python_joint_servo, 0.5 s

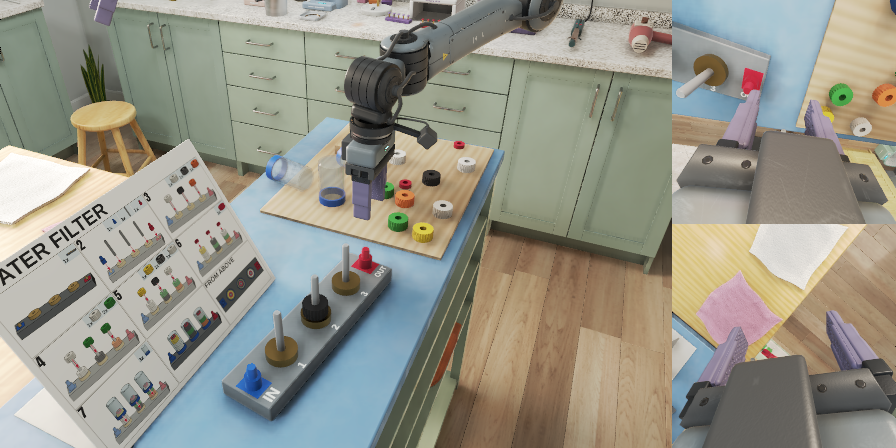R joints -8 2 12 128 23 -92 -17, 429 -382 353, 46 -14 -88, -29 -96 0, 94. L joints -26 1 -6 110 14 -84 -75, 276 229 125, 0 0 -100, -92 -40 0, 54. Torso joints 757. Base. Camera 839 780 638, -54 -61 -58, -74 67 -1
right.servo_j([-0.138, 0.043, 0.214, 2.232, 0.405, -1.612, -0.295])
right.gripper.move(0.094)
left.servo_j([-0.446, 0.023, -0.110, 1.920, 0.252, -1.467, -1.306])
left.gripper.move(0.054)
torso.move(0.757)
base.move(0.000, 0.000, 0.000)

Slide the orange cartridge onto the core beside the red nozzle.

right.servo_j([-0.139, 0.042, 0.214, 2.232, 0.405, -1.609, -0.295])
left.servo_j([-0.702, 0.091, -0.310, 1.963, 0.407, -1.238, -1.257])
